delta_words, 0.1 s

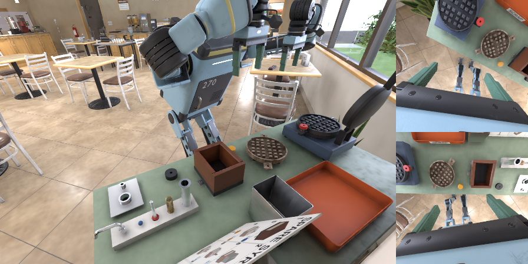R 160 149 614, 0 100 0, -75 0 -66, 110. L 403 197 838, 1 100 0, -75 1 -66, 110. Base. Camera 555, -2 54 84, 100 3 0

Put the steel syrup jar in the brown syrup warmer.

R right 6 down 20 near 34 cw 1 L right 0 B500500500
